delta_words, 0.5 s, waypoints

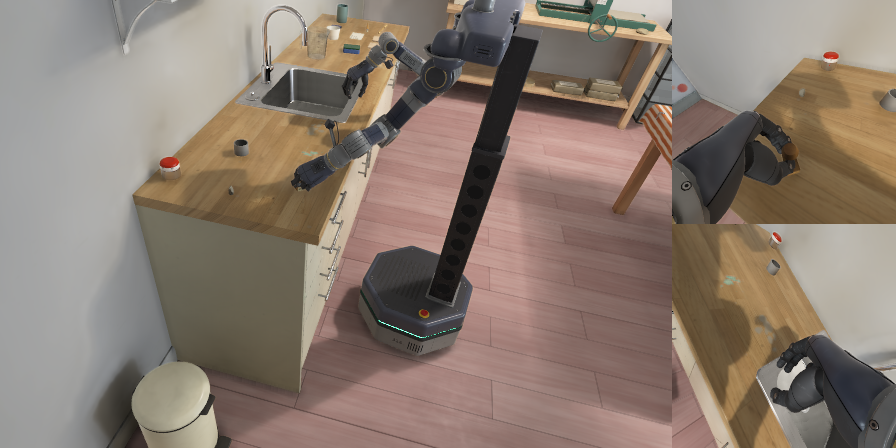R 135 769 1776, -3 100 9, -96 -1 -28, 32, tips 15 23 125, 24 70 125, 6 70 125, -10 40 66, -22 39 59. L -46 826 1209, -25 84 48, 85 -5 52, 10, tips 15 -32 124, 24 -54 125, 6 -60 124, -10 -41 60, -22 -40 54. Camera 1805, 5 64 77, 100 -7 0

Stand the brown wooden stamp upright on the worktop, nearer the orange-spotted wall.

R right 0 open 1t500500500i500500500m500499500r500500500l500500500 L left 2 down 22 near 33 tipaway 9 cw 3 tipleft 9 close 10t502496499i499503499r500500500l501500501
